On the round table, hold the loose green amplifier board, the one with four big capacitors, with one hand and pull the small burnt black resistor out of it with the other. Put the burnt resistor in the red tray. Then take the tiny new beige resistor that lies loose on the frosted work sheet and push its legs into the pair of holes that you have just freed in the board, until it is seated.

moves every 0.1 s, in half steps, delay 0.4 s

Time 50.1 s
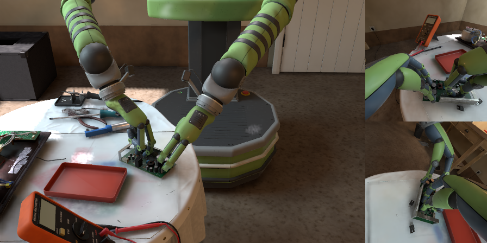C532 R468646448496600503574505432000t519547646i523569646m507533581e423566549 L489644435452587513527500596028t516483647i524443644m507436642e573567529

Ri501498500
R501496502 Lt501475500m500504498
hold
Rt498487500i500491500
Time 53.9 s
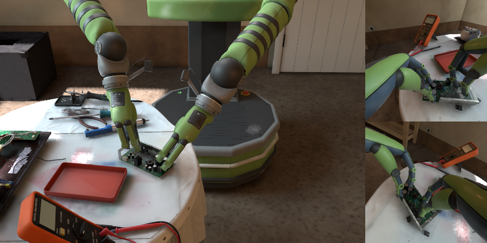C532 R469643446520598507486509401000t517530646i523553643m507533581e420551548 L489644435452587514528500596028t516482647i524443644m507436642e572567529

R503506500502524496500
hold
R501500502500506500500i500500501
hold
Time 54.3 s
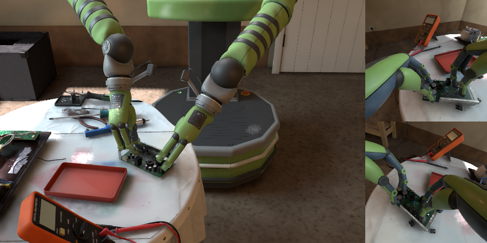C532 R470644446525597504463513408000t517531646i523553643m507533581e423551547 L489644435452587514528500596028t516482647i524443644m507436642e572567529

hold
Ri501501501
R501498502i501502501
R499498506500504500500i501503500
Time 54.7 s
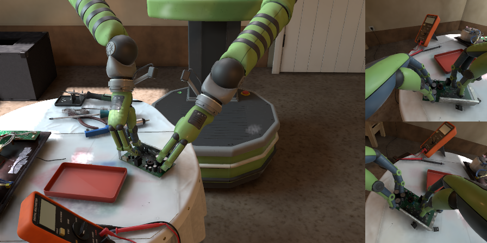C532 R470645446526596503458514410000t517531646i523552644m507533581e423552547 L489644435452587514528500596028t516482647i524443644m507436642e572567529

R497500510500508500500
R497500510i500503499
R498502507i499500499
R500506503i499498500
R501510502
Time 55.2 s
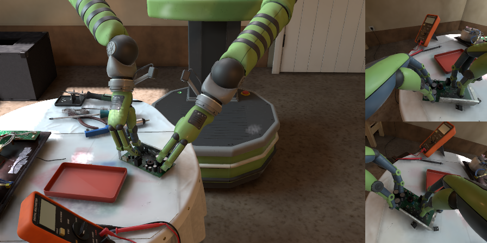C532 R469645446526596502455514412000t517531646i524555644m507533581e422551547 L489644435452587514528500596028t516482647i524443644m507436642e572567529

R501512502
R501512502
hold
hold
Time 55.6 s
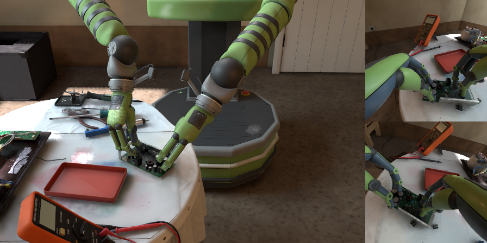C532 R469646447526596502455514412000t517531646i523554644m507533581e422552547 L489644435452587514528500596028t516482647i524443644m507436642e572567529

Ri501502501
Rt499501500
Ri502504502
Rt499502500i501505503
Rt500498500i501506503m500500501
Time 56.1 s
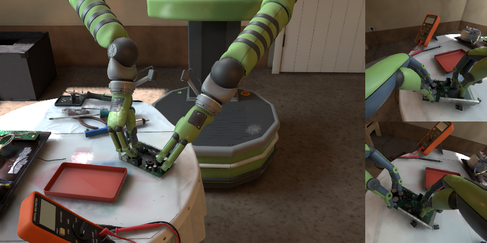C532 R469647447527596501455514412000t517531646i524552643m507533581e422552547 L489644435452587514528500596028t516482647i524443645m507436642e572567529

Rt499496500i500507503m500500501
Rt499494500i500508503m500501500
Rt499497500i500509503m500500499
Rt499496500i501510503
Ri502511503
Rt499495500i503511503m500501500
Rt499494500i504511503
hold
Ri503508503
Rt498494500i501505503
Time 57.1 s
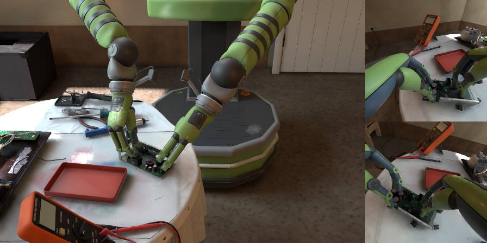C532 R469647447527596501455514412000t517530646i523554644m506532582e422552547 L489644435452587514528500596028t516482647i524443645m507436642e572567529

Ri500503502
Ri498501502
Rt499495500i498500502
Rt500499500i498491499
Rt500503499i497486493
Rt500506499i498487493
Rt500507499
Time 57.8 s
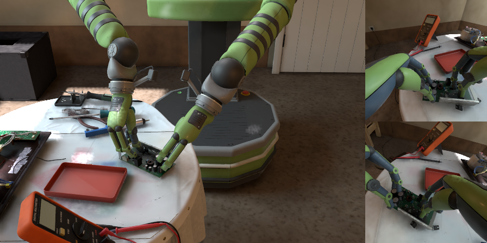C532 R469646446527596501455513412000t517528647i523553645m506532582e422552547 L489644435452587514528500596028t516482647i524443645m507436642e572567529

Rt500504500
Rt499501500
Rt499500500
Rt499500500
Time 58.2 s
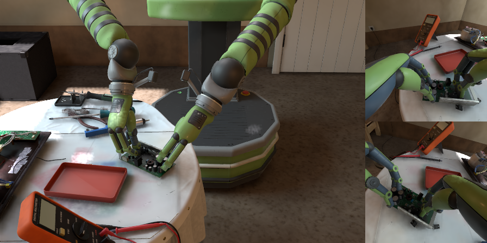C532 R469648447526596502455514412000t517530646i521544640m506533582e422553547 L489644435452587514528500596028t516482647i524443645m507436642e572567529

hold
Lm500503499
hold
hold
R501486502
R501472502
R501460502
R501458502
R501470502
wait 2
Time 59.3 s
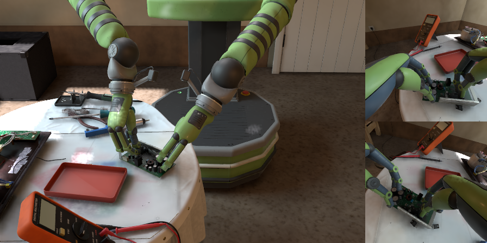C532 R469645447526596502455514412000t517530646i521543640m506533582e422550547 L489644435452587514528500596028t515482647i524443645m507436642e572567529

hold
hold
Rt499494501i500505502m500500505
Rt498476502i503522507m499505524
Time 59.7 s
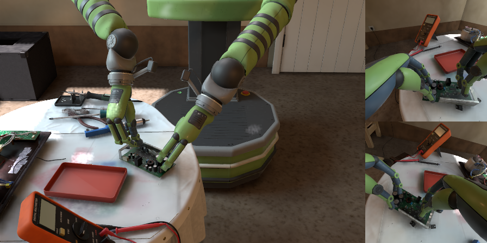C532 R469641447526596502455514412000t517530646i521543640m506533582e421548548 L489644435452587514528500596028t515482647i524443645m507436642e572567529

Rt498458499i504544507m498530550
Rt499457496i501558501m498568554
Rt500469494m501562535
Rt500479494i498525496m502546511
Rm502521501
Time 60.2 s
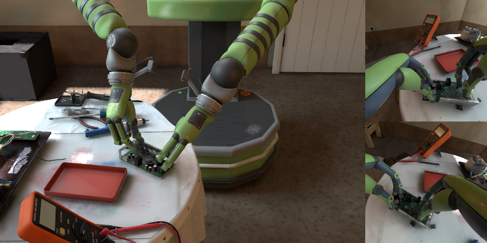C532 R469641447526596502455514412028t516509649i524565647m505538609e421548548 L489644435452587514528500596028t515482647i524443645m507436642e572567529

hold
hold
Rt501504501i501516495m500483500
Rt500504501m500483501
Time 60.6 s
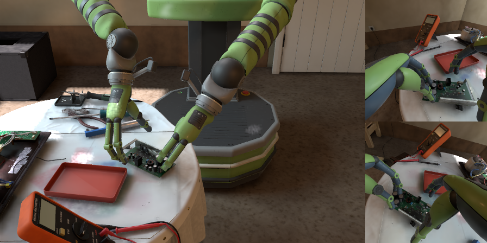C532 R469641447526596502455514412118t515475642i523610644m506606644e421548548 L489644435452587514528500596028t515482647i524443645m507436642e572567529

Rm501486502
Rt500503501m501490502
Rt501503502m501489502 Lt503475500
Rt501503502m500488501
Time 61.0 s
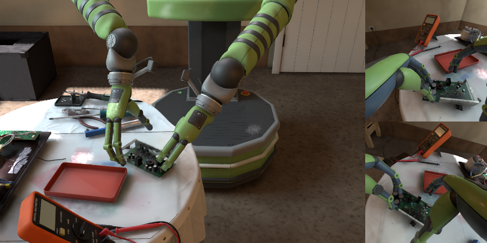C532 R469641447526596502455514412118t516476642i524623640m506597644e421548548 L489644435452587514528500596028t515482647i524443645m507436642e572567529

Rt501503501m500488500
Rt500504501m499488500
Rt500504500m499488499
Rt501507501m499488499
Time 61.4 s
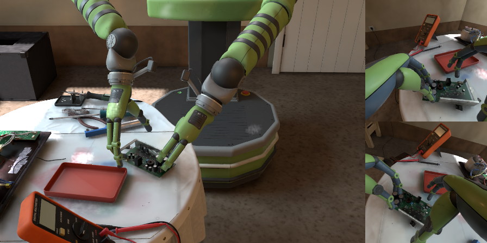C532 R469641447526596502455514412111t516479643i524626639m507584647e421548548 L489644435452587514528500596028t515482647i524443645m507436642e572567529

Rt501507501m500488498
Rt500503501m500488498
Rt500503502m500490498
Rt500503502
